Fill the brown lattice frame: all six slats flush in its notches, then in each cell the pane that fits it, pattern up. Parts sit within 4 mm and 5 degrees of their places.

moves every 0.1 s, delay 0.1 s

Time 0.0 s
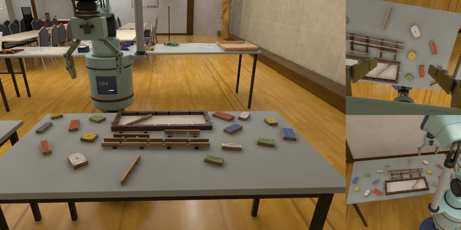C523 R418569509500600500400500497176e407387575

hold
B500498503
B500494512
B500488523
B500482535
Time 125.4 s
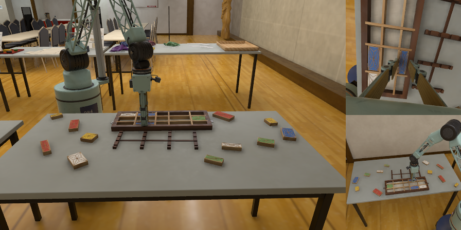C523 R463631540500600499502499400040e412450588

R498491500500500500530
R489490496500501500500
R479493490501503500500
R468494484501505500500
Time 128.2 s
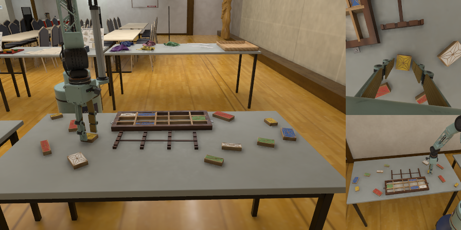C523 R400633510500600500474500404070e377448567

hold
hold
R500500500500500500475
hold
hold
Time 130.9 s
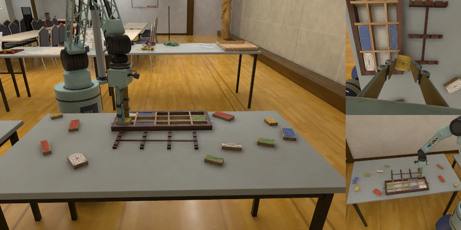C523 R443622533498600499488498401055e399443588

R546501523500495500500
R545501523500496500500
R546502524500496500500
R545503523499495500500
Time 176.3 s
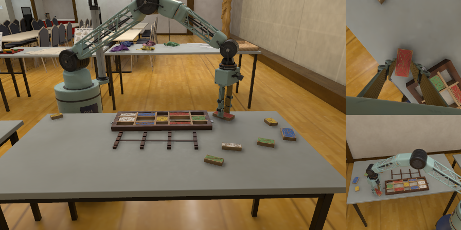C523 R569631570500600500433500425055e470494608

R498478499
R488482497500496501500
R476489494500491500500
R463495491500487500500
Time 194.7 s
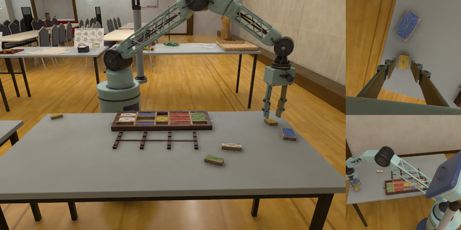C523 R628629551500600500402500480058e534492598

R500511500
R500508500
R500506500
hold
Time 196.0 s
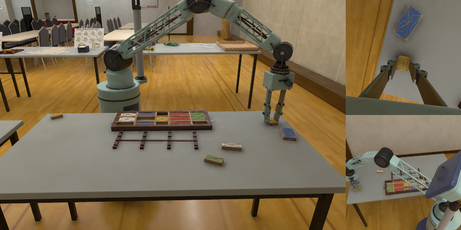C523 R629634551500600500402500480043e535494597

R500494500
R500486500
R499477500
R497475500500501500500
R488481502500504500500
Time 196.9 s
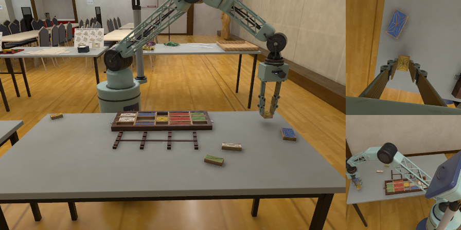C523 R618623552501600499400501492043e526480600

R447498507501519502500
R447499507501518502500
R448499507501518502500
R448499507501518502500
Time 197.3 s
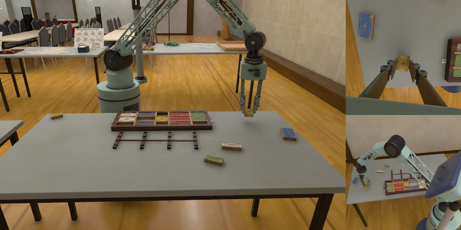C523 R592622556503600499403503523043e509462602

R447500507501518503500
R447500507502518503500
R448500507501518502500
R448500506501518502500
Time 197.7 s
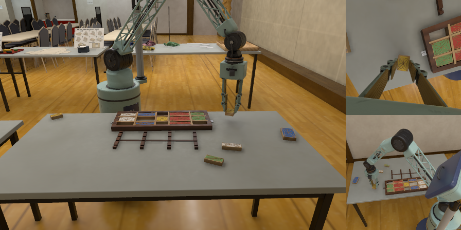C523 R569622559502600499413502549043e496452603

R448500507501518503500
R448501506501518503500
R448501507501518504500
R448500507501518504500
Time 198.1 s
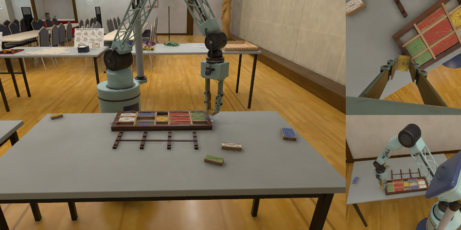C523 R549623561502600499427502569043e487446604

R448500507501518504500
R447501506501519504500
R448501506501519503500
R448502507501518504500
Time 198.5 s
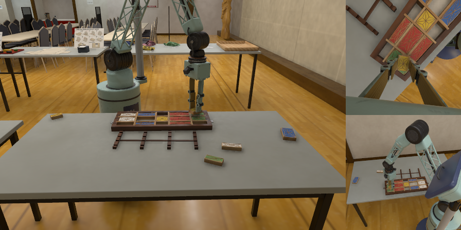C523 R523623564499600500453499588043e473438605

R448502507501518504500
R448503506502518504500
R449503506502517503500
R454504506501516503500
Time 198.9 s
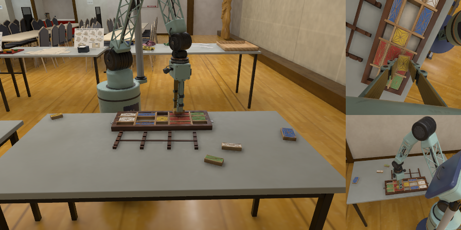C523 R500624567497600503479497598043e463434604

R462504504501513503500
R473503502501509503500
R484502501501506503500
R493501501
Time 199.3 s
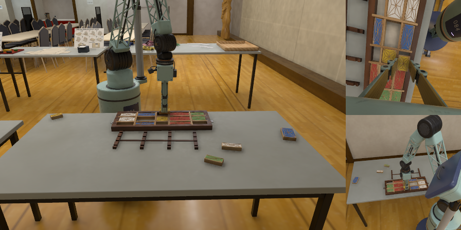C523 R486625569497600505495495600043e457433602

hold
hold
R501500499
hold
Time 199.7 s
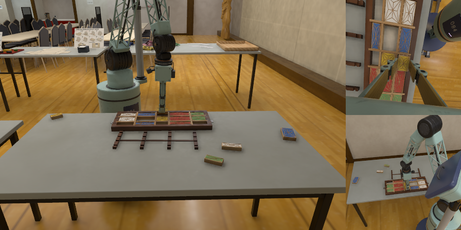C523 R484626570495600505498495600043e458433602

hold
hold
R499500499
hold
hold
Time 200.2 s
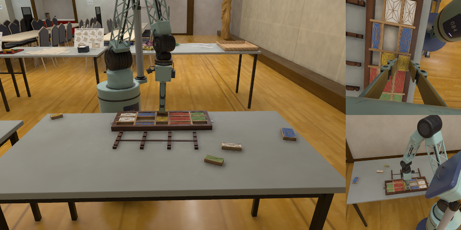C523 R484626569495600505498494600043e457433602

hold
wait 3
R500501500
R500504500
R501505500500501500500
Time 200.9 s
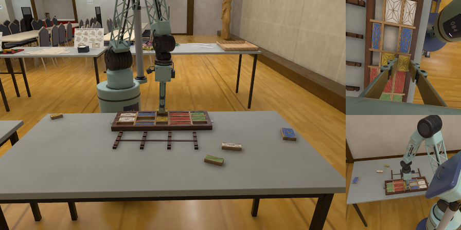C523 R484626569495600505498494600043e458434601

R502503498
R502502498499500500500
R501503499498500498500
R499504501497500497500
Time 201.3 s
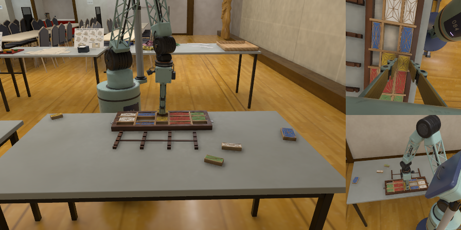C523 R484628569496600504498496600043e459435600

R499505501496500496500
R499505501497500497500
R499504501498500498500
R499504501
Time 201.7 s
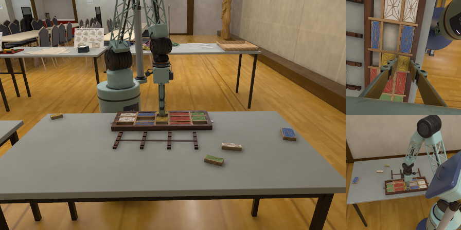C523 R484630569501600500498500600043e458434600

R500503501500500500510
R500501500500500500509
hold
hold
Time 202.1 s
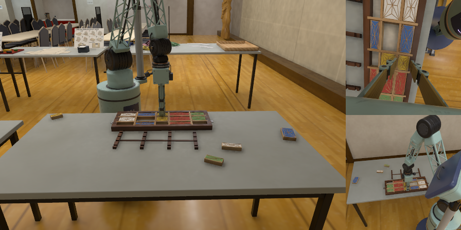C523 R484631569501600499498501600053e459435600

hold
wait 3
R500496500
R501492499500500500494
R509492491500501500500
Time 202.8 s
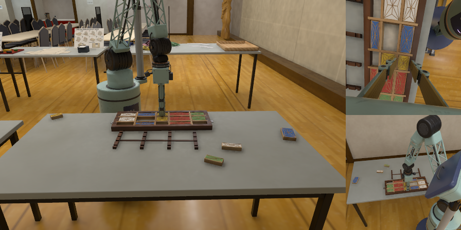C523 R484629569501600499498501600052e457434601

R518494481
R528495471501502501500
R535495464
R539497461500502500500
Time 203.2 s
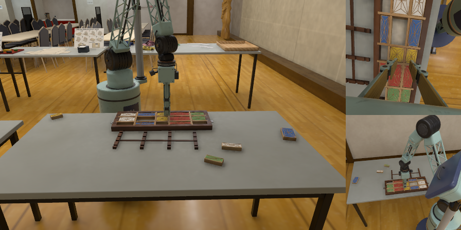C523 R495626557499600501501499600046e461436598

R538498461499503499500
R538499461498503499500
R537500460499503499500
R538500461499502498500
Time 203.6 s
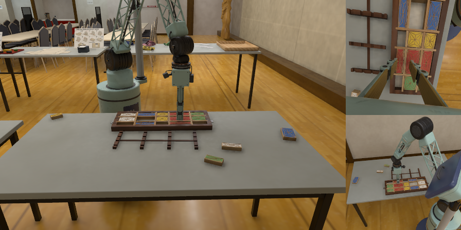C523 R512625541498600501505499600046e469443590

R538500460498502498500
R538500461498503498500
R538501461498503498500
R538501461498502499500
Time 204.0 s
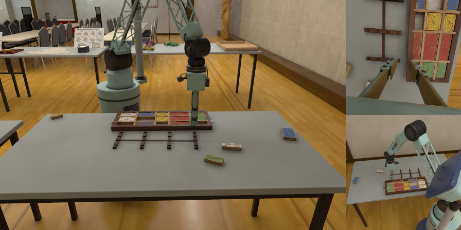C523 R526625526499600502508499600046e476450583

R538500461498502499500
R538501460498503498500
R538501461498503498500
R539503460498502498500
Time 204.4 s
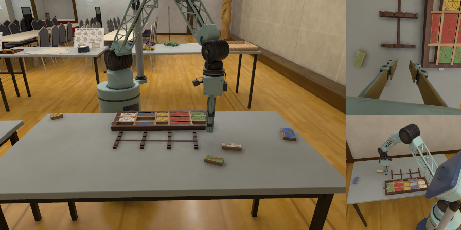C523 R543625509499600501512499599046e484460575

R537505462498502498500
R533505465498502498500
R528505471498502498500
R520505479
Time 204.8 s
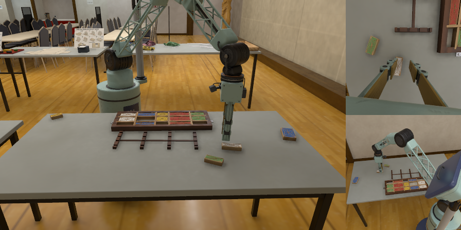C523 R560627492499600502516499599046e495477564

R512504487
R506502494
hold
hold
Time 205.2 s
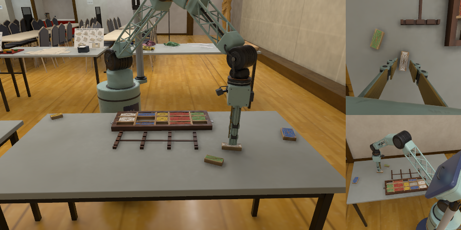C523 R563628488500600501516499599046e497480562

hold
R500505501500501500500
R501510501
R501513500500501500500
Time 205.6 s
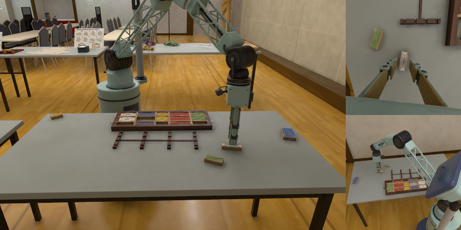C523 R563630488500600500517500599046e497481562

R500511500
R500509500
R500506500
R500503500
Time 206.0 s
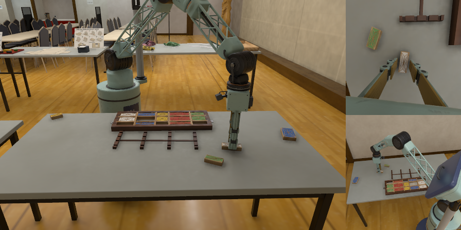C523 R563634488500600500517500598046e498482561

hold
R500500500500500500475
hold
hold
hold
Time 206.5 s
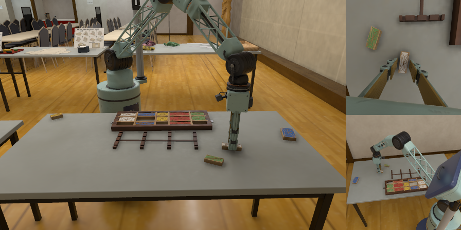C523 R563634488500600500517500598042e498483561

hold
hold
hold
hold
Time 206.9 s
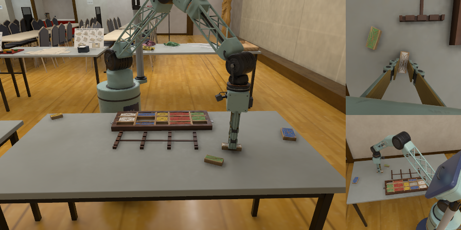C523 R563634488500600500517500598031e498483561

R500493500
R500486500
R500478500
R498476501
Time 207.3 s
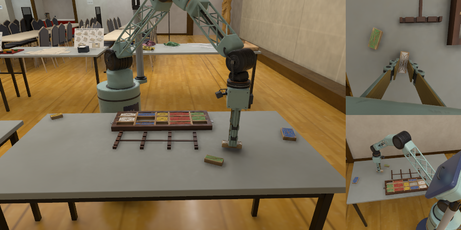C523 R563629488501600500517500598031e497480562

R488482505
R476491510500499500500
R464498515500498500500
R455496519
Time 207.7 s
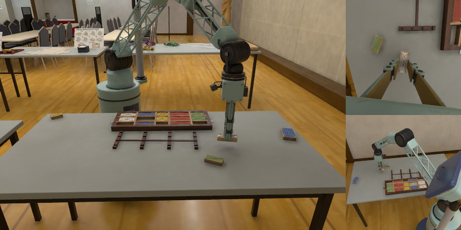C523 R554624492501600499516501599031e490471566

R450497520501498501500
R449497520502497502500
R450499520502497502500
R450500520
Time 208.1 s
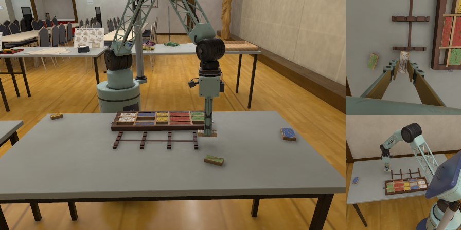C523 R532623501502600499512501599031e477458571

R451500520501498502500
R451500520501497502500
R450500520
R450501520502498502500
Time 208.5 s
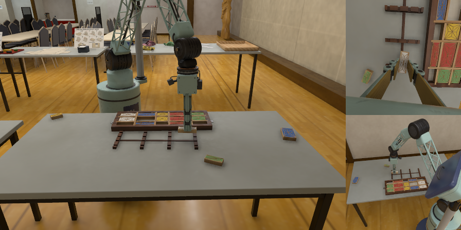C523 R510623510502600498509501600031e465449576

R450500520502498502500
R451501520502498503500
R450500520503497503500
R450501520503497503500
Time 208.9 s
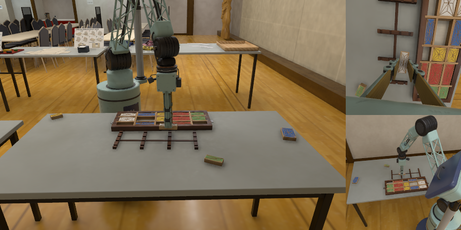C523 R488623519501600500505500600031e454443580

R450501520503498503500
R451502520503498503500
R450502520503498503500
R450502520503498503500
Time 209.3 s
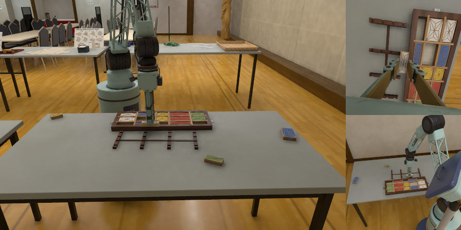C523 R466624528500600503502497600031e442438582

R450502520503498503500
R452503520503498503500
R457504518502498503500
R463504514502498503500
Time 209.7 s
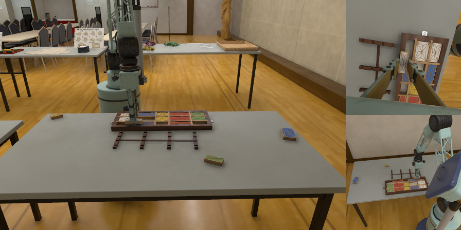C523 R446625536499600505499495600031e431435584

R474504510
R484503506
R493501502
hold
